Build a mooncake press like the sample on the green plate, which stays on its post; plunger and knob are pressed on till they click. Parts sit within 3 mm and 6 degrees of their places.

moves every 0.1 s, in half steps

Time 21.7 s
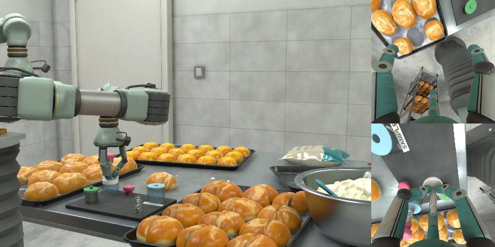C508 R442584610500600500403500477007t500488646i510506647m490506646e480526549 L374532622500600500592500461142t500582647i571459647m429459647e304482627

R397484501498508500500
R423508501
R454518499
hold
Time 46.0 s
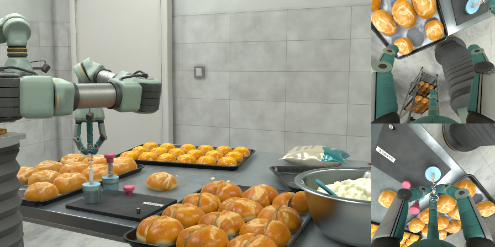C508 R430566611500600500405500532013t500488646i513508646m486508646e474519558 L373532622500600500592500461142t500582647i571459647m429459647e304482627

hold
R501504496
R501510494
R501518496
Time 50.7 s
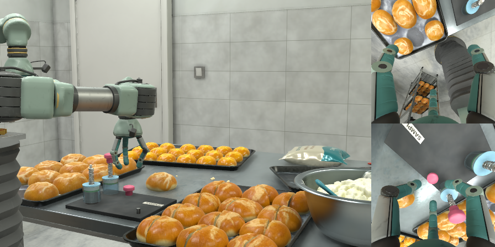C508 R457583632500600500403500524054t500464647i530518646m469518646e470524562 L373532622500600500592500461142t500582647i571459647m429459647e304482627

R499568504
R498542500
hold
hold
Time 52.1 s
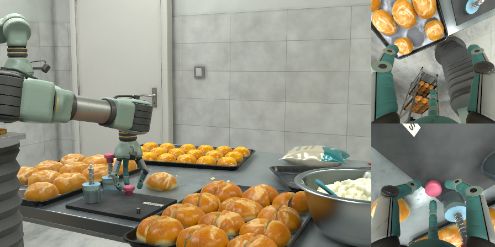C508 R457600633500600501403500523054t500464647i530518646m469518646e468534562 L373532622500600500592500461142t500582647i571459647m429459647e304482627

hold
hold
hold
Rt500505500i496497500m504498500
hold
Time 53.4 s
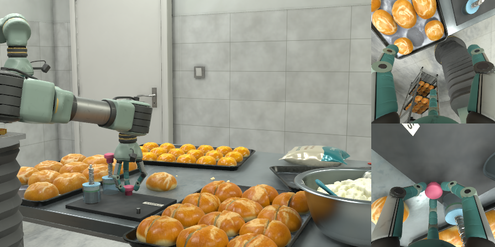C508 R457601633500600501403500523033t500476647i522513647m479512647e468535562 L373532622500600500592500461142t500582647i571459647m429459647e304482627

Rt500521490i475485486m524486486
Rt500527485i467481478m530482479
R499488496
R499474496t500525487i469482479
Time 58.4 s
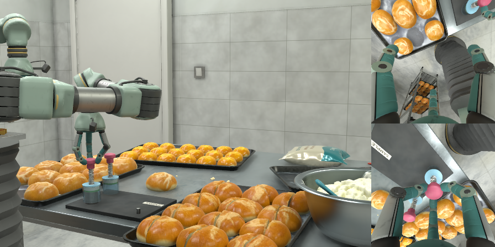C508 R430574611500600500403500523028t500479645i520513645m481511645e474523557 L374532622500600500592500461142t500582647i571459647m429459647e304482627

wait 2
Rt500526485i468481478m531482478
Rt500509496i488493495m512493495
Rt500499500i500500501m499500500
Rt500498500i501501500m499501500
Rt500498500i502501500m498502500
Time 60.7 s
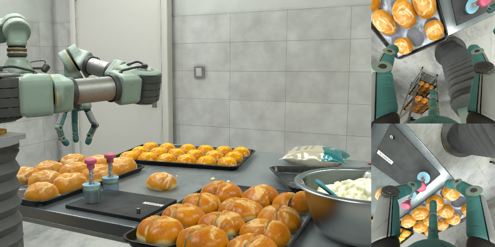C508 R421556600500600500403500523054t500465647i531517646m469518647e475513557 L373532622500600500592500461142t500582647i571459647m429459647e304482627

hold
hold
hold
hold
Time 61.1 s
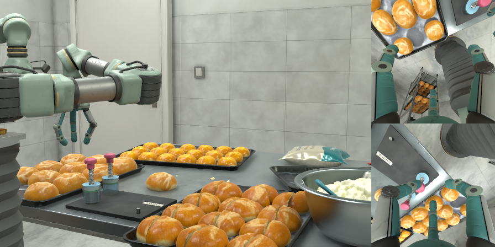C508 R421556599500600500403500523054t500465647i531517646m469518647e475513557 L374532622500600500592500461142t500582647i571459647m429459647e304482627

hold
hold
hold
hold
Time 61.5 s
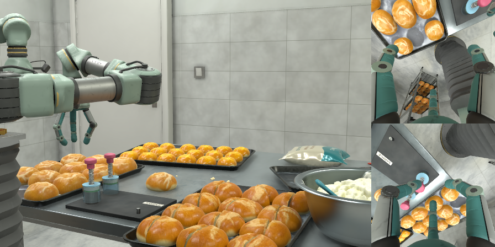C508 R421556599500600500403500523054t500465647i531517646m469518647e475513557 L373532622500600500592500461142t500582647i571459647m429459647e304482627

done
